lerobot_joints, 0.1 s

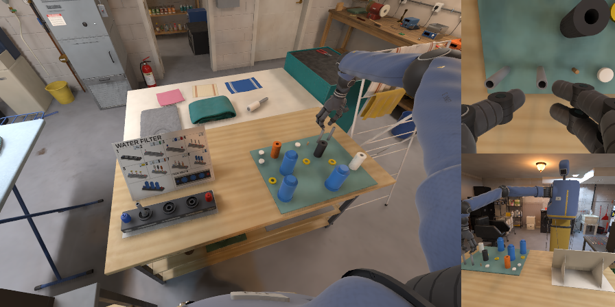R joints 90 42 -123 41 -67 24 0, 915 -704 156, 0 1 -100, -8 100 1, 30, tips 0 -27 176, 15 25 178, -15 25 178. Torso joints 904. Head -9 48. Camera 137 -23 877, 66 -10 -75, -16 -99 0
{"j1.pos": 90.4, "j2.pos": 42.1, "j3.pos": -123.3, "j4.pos": 41.4, "j5.pos": -66.6, "j6.pos": 24.3, "j7.pos": -0.3, "grip.pos": 20, "thumb_x.pos": 0.0, "thumb_y.pos": -26.9, "thumb_z.pos": 176.3, "index_x.pos": 15.2, "index_y.pos": 25.4, "index_z.pos": 178.0, "middle_x.pos": -15.2, "middle_y.pos": 25.4, "middle_z.pos": 178.0, "t1.pos": 903.7, "pan.pos": -9.2, "tilt.pos": 47.8}

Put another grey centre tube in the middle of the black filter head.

{"j1.pos": 90.2, "j2.pos": 42.0, "j3.pos": -123.3, "j4.pos": 41.5, "j5.pos": -66.5, "j6.pos": 24.2, "j7.pos": -0.2, "grip.pos": 20, "thumb_x.pos": 0.0, "thumb_y.pos": -26.6, "thumb_z.pos": 176.3, "index_x.pos": 15.2, "index_y.pos": 25.2, "index_z.pos": 178.0, "middle_x.pos": -15.2, "middle_y.pos": 25.1, "middle_z.pos": 178.0, "t1.pos": 903.2, "pan.pos": -9.1, "tilt.pos": 47.8}
